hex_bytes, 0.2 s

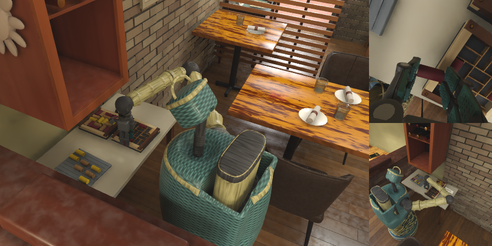R -260 1115 1185, -2 100 0, 25 0 97, 48. Base. Camera 1202, 3 64 77, 100 -5 0

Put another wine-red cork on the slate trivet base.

68097580F81B7EB9B5A65800800800
